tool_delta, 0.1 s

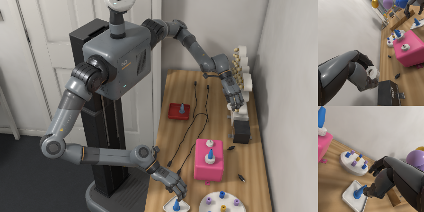R 75 1179 809, 30 93 -20, 77 -36 -52, 48, tips 17 15 124, 26 79 125, 6 79 124, -15 79 121. L 359 1060 1225, 25 95 -19, -28 25 93, 36, tips 17 -21 124, 26 -75 125, 6 -73 124, -14 -68 121. Base. Camera 1284, 0 66 75, 100 0 0

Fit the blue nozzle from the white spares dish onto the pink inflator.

R490506501499499503501t500500500i500500500m500501500r500500500 L500500500500500500485t503479495i499515497m500506499r500500500 B500500500
